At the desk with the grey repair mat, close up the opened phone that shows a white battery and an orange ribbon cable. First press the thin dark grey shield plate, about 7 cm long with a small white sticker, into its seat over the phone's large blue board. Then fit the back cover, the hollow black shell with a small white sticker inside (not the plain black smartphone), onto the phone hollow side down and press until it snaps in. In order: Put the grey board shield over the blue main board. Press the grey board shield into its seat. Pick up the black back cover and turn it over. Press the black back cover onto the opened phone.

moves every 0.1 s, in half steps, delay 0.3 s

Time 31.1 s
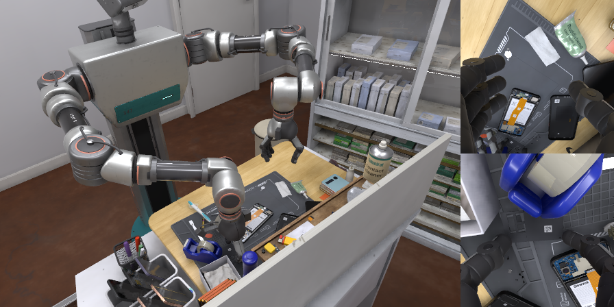C537 R495696391499600502457498590051t500464645i523603629m500534647r477603629e413620404 L536664456500600500591500459064t500542645i523460647m500460647r477460647e553599537

R500500500e500504500
hold
hold
hold
Rt500500501
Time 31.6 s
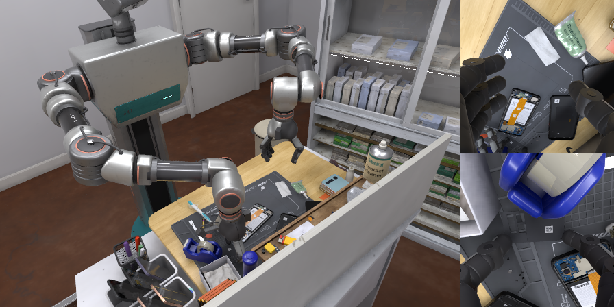C537 R495696391499600501457499590051t500465645i523603629m500534647r477603629e412620404 L536664456500600500591500459064t500542645i523460647m500460647r477460647e553598537

Rt500502501m500498500
Rt500505500m500495500
R498502500t500502500m500498500
Rt500504499i500498502m500494499r500498502
Rt500506499i500494505m500493499r500494505
hold
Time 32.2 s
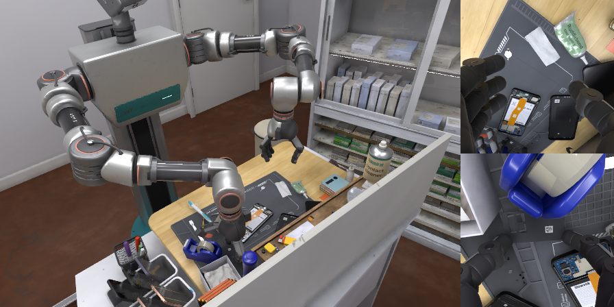C537 R495696391500600501457499590048t500466645i523603629m500532647r477603629e412620404 L536664456500600500591500459064t500542645i523460647m500460647r477460647e553598537

Ri500494505m500495499r500494505
Ri500494505r500494505
Ri500494505r500494505
hold
R500498500i500499501r500499501
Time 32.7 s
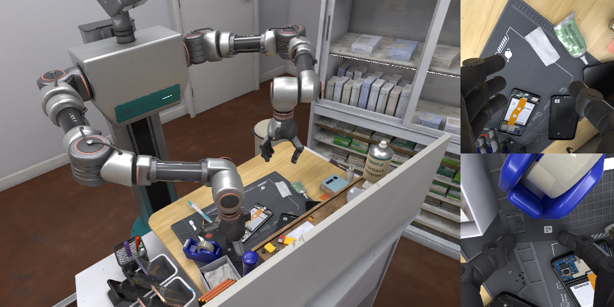C537 R495696391500600501457499590041t500469645i523597634m500528646r477597634e412620404 L536664456500600500591500459064t500542645i523460647m500460647r477460647e553598537

R500492500
R500480502
R503472508500496500500
R506476526500486500500
R512486543500476500500
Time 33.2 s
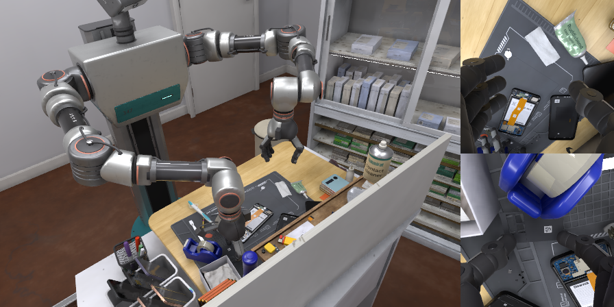C537 R495695392499600501457499590041t500469645i523592638m500528646r477592638e412619404 L536664456500600500591500459064t500542645i523460647m500460647r477460647e553598537

R515496555500468500500
R515500559500464500500
R515502557500466500500
R512504551500472500500
R509506535500482500500
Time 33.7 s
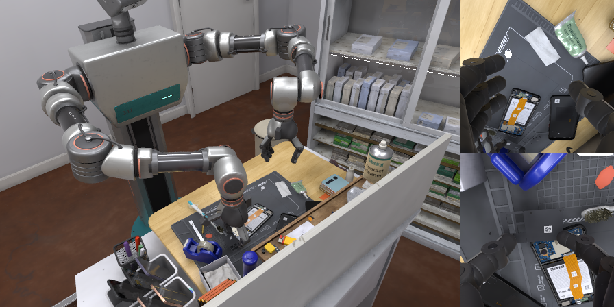C537 R498690401499600501440499580041t500469645i523593638m500528646r477593638e414618405 L536664456500600500591500459064t500542645i523460647m500460647r477460647e553598537

R503508516502490500500
R500508504
R500504500
hold
hold
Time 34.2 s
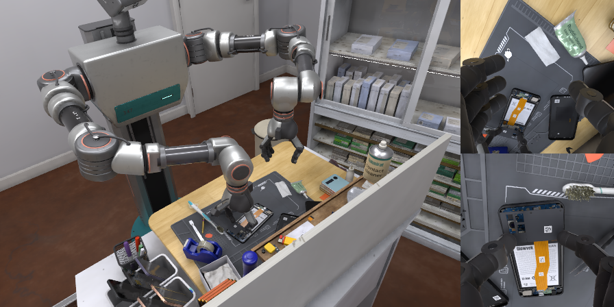C537 R500692411499600501426499567041t500469645i523593638m500528646r477593638e416619406 L536664456500600500591500459064t500542645i523460647m500460647r477460647e553598537

R500504500
R500508498
R500510498
R500508500
R500506500498500500500
R500502500
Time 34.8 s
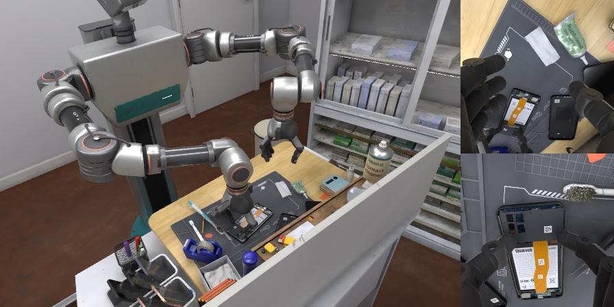C537 R500693411499600501426499567041t500469645i523593638m500528646r477593638e416620407 L536664456500600500591500459064t500542645i523460647m500460647r477460647e553598537

hold
hold
Ri500502499m500496499r500502499
Rt500501500i500504496m500499500r500504496
Rt500498500m500503500
Rt500497500i500505496m500504500r500505496
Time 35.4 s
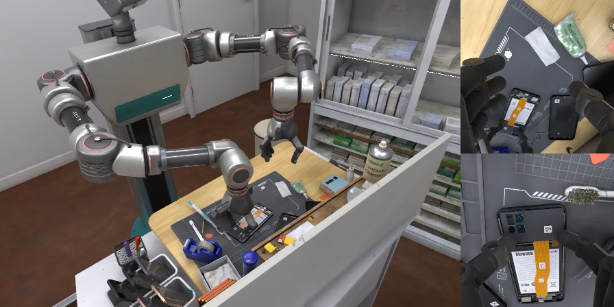C537 R500694411499600500426499567041t500469645i523593637m500528646r477593637e416620407 L536664456500600500591500459064t500542645i523460647m500460647r477460647e553598537

Rm500505500
Rt500497501m500505501
R500496500t500497501m500502501
R500488500i500504497r500504497e500486498
R500484500t500499500m500499500
R500482500t500500499i500504497r500504497
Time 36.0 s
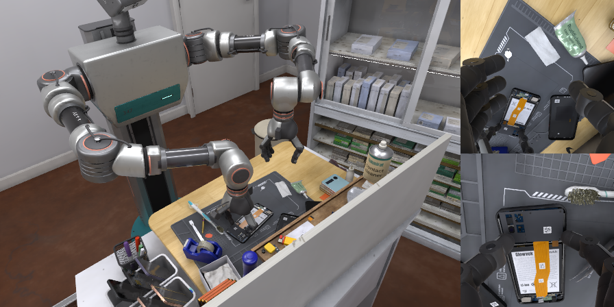C537 R500694411499600500426499567050t500466645i523596635m500533647r477596635e416620407 L536664456500600500591500459064t500542645i523460647m500460647r477460647e553598537

R500486500i500504496r500504496
R500492500t500501500i500504496r500504496
hold
Ri500502498r500503498
hold
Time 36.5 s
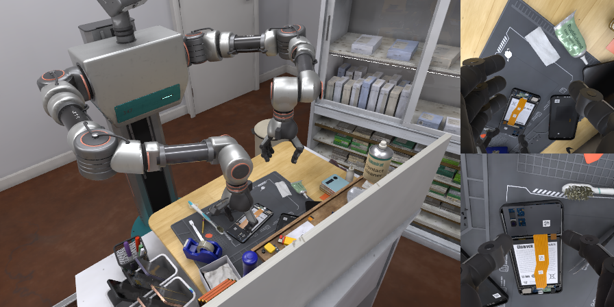C537 R500690411499600500426499567049t500465645i523599633m500533647r477599633e416617406 L536664456500600500591500459064t500542645i523460647m500460647r477460647e553598537

Rt500498501i500501499m500502500r500501499
Rt500488503i500496503m500512502r500493505
Rt500477504i500487508m500526503r500483511
Rt500467501i500485509m500535500r500477513
Rt500470498i500483508r500480511
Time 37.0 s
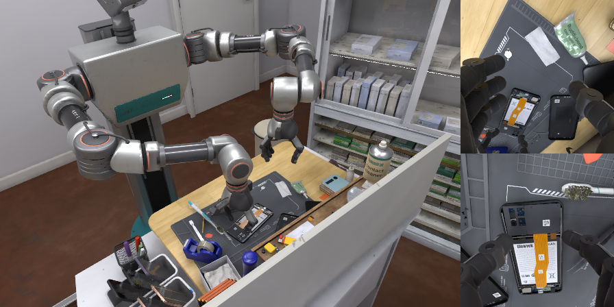C537 R500690411499600500426499567054t500463646i523596635m500536647r477599632e416617406 L536664456500600500591500459064t500542645i523460647m500460647r477460647e553598537

Rt500479496m500518496r500488506
Rt500487497m500509498
Rt500493498
hold
R492500505502500502500t500498499
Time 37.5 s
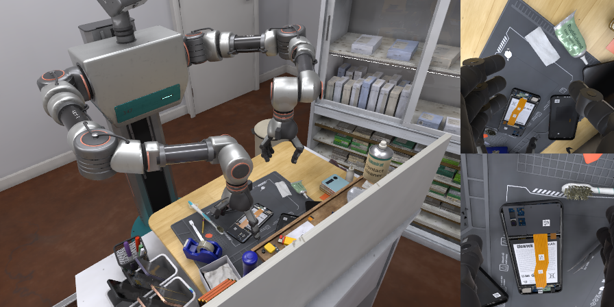C537 R500690411499600500426499567126t500429646i523574647m500572647r477575646e416617406 L536664456500600500591500459064t500542645i523460647m500460647r477460647e553598537

R479498514505500506500
R462496523507500507500
R446494531511500511500
R445496533511500513500
R452500530509500511500
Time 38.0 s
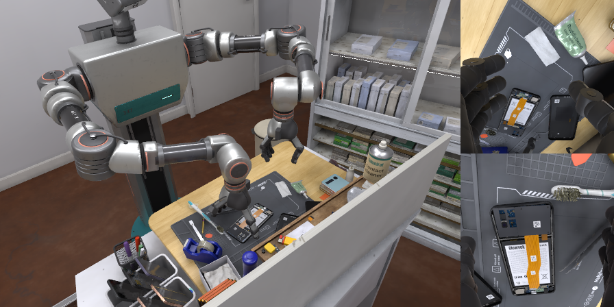C537 R496690414496600503426495567126t500425645i523574647m500574647r477575646e413617404 L536664456500600500591500459064t500542645i523460647m500460647r477460647e553598537

R468506521507500507500e487496491
R485514509
R496516502502500502500
R500516500
R500514500
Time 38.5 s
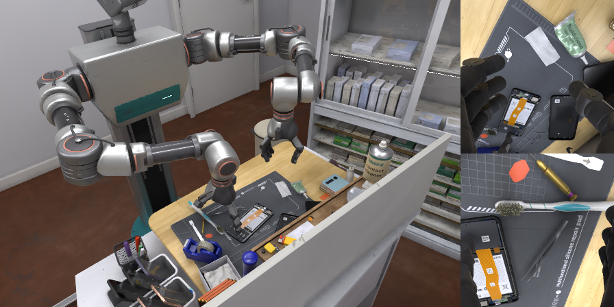C537 R485691420489599510427485566126t500425645i523574647m500574647r477575646e408617401 L536664456500600500591500459064t500542645i523460647m500460647r477460647e553599537

R500516500
R500514498
R500514498
R500510498
R500500498
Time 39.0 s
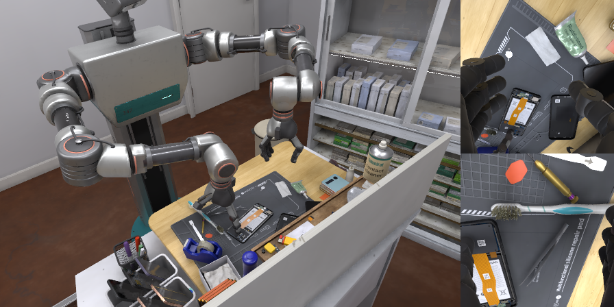C537 R485692421490599509427487567126t500424645i523574647m500574647r477575646e408618401 L536664456500600500591500459064t500542645i523460647m500460647r477460647e553599537

R502488498t500501500
R502474498
R500460500
R498452502
R500462500t500499500
